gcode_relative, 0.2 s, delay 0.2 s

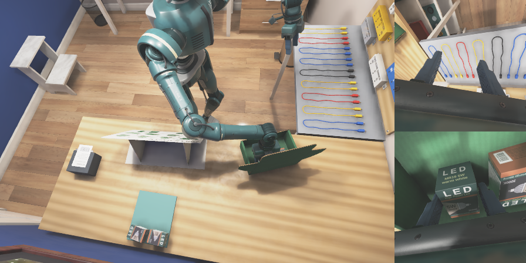R 587 -284 40, 20 -22 -95, 76 65 0, 60. L 467 201 255, 32 -16 -93, 11 99 -13, 62. Base. Camera 552 -628 1035, -30 29 -91, 85 51 -11

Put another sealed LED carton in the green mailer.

T1 G91 G1 X-2.2 Y3.4 Z31.0
